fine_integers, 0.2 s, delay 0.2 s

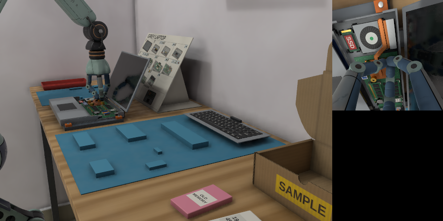R 400 56 40, -1 0 -100, 77 -64 -1, 2, tips 0 -9 144, 10 0 145, -3 9 145. Base. Camera 100 -1183 345, 41 87 -28, 90 -43 -2
39971,5650,3967,-28430,-13340,175,207,0,-852,14441,953,-22,14512,-310,851,14459,0,0,0

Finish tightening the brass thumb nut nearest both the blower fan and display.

39930,5689,3131,-31503,-393,141,0,0,216,13901,-898,-547,13424,869,-507,13465,9,-9,-3
